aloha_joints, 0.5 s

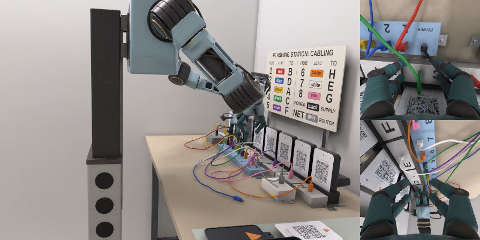R joints 43 8 -63 83 49 -70 -108, 470 108 161, 12 46 -88, -97 24 -1, 39, tips 19 -28 131, 19 28 131, -19 27 131, -19 -27 131. L joints 39 42 -53 68 62 -73 -72, 508 314 51, 0 -10 -100, -2 100 -10, 51, tips 19 34 131, 19 -33 131, -19 -41 131, -19 43 130. Torso joints 840. Base. Camera -68 -1040 407, 20 96 -18, 98 -20 3
[0.675, 0.726, -0.929, 1.181, 1.087, -1.270, -1.257, 0.45, 0.019, 0.034, 0.131, 0.019, -0.033, 0.131, -0.019, -0.041, 0.131, -0.019, 0.043, 0.130, 0.755, 0.138, -1.095, 1.444, 0.852, -1.220, -1.877, 0.35, 0.019, -0.028, 0.131, 0.019, 0.028, 0.131, -0.019, 0.027, 0.131, -0.019, -0.027, 0.131, 0.840, 0.000, 0.000, 0.000]

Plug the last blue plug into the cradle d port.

[0.674, 0.727, -0.929, 1.181, 1.088, -1.273, -1.258, 0.47, 0.019, 0.035, 0.131, 0.019, -0.034, 0.131, -0.019, -0.035, 0.131, -0.019, 0.035, 0.131, 0.762, 0.451, -1.192, 1.804, 0.874, -1.469, -2.015, 0.35, 0.019, -0.028, 0.131, 0.019, 0.028, 0.131, -0.019, 0.028, 0.131, -0.019, -0.027, 0.131, 0.840, 0.000, 0.000, 0.000]
